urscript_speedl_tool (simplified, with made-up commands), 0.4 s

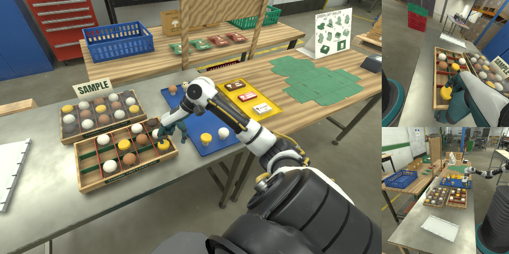R -61 538 431, 0 97 -25, -100 -1 -5, 41, tips 15 8 124, 15 85 126, 6 43 74, -10 40 66, -22 40 59. Base. Head -43 46. Camera 1471, 1 73 68, 100 -1 0

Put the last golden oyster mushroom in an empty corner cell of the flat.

speedl(in_tool([-0.062, -0.210, -0.015, 0.12, 0.01, -0.35]), a=5)
rq_move(146)
set_thumb([0.000, 0.000, 0.000])
set_index([0.000, 0.000, 0.000])
set_middle([0.000, 0.000, 0.000])
set_ring([0.000, 0.000, 0.000])
set_little([0.002, -0.003, 0.003])
set_base([0.000, 0.000, 0.000])
set_head([0.00, 0.00])
